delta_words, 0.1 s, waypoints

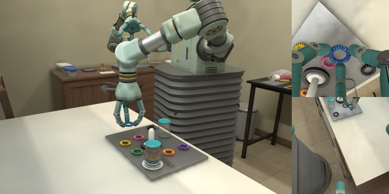R -56 62 1179, 12 65 -75, -92 35 15, 142, tips 0 -82 147, 71 41 147, -71 41 147. L -60 328 799, 0 100 0, -27 0 96, 32, tips 0 23 146, 22 -13 146, -21 -12 147. Camera 388, 0 28 96, 100 -1 0

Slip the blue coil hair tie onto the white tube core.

R right 0 tipaway 0 L right 53 up 36 near 55 tipaway 0 close 14t500492497i489506495m511506495
